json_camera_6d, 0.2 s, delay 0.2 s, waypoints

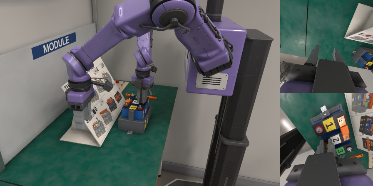R 10 32 1076, -3 90 44, -88 -22 41, 13. L -189 95 758, -3 90 44, 18 -42 89, 46. Base. Camera 1435, 3 -90 -44
{"right": {"position": [0.010, 0.032, 1.076], "rotation": [-0.465, 0.374, -0.802, -0.885, -0.225, 0.408], "gripper": 0.013}, "left": {"position": [-0.189, 0.095, 0.758], "rotation": [-0.984, -0.100, 0.147, 0.176, -0.425, 0.888], "gripper": 0.046}, "base": [0.000, 0.000, 0.000]}

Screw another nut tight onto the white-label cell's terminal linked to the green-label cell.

{"right": {"position": [0.020, 0.032, 1.076], "rotation": [0.538, 0.380, -0.753, -0.843, 0.209, -0.496], "gripper": 0.013}, "left": {"position": [-0.189, 0.096, 0.758], "rotation": [-0.982, -0.106, 0.155, 0.186, -0.423, 0.887], "gripper": 0.046}, "base": [0.000, 0.000, 0.001]}
